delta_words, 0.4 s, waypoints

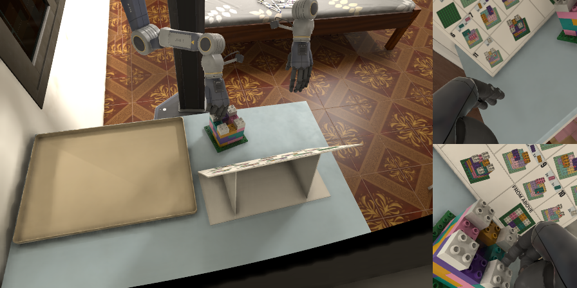R 25 732 604, -18 98 -9, 39 -2 -92, 15, tips 13 25 124, 15 65 125, 7 45 63, -10 43 56, -22 42 51. L 310 703 769, 0 100 0, -3 0 100, 96, tips 15 12 123, 21 -106 124, 4 -106 125, -12 -107 122, -28 -104 102. Base. Camera 836, 3 84 55, 100 -4 0

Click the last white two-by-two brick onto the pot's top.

R left 1 down 7 tipaway 1 close 14t505533488i506469486m500500501r500499500l501499501 L down 1 near 1 tipaway 0t500500500i500500500m500500500r500500500 B500500500
